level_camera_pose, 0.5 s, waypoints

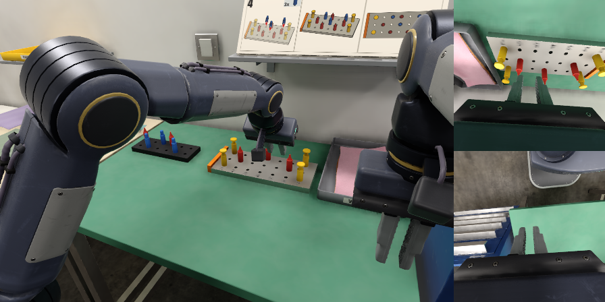R 178 279 226, 0 100 0, -90 0 43, 13. L 102 350 614, 24 82 52, -90 -1 43, 22. Base. Camera 451, -3 49 87, 100 7 0
R545570307500600500410500543013 L526588404524582552410499543022 B500500500

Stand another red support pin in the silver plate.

R544570307 L485588425525582552410500543025
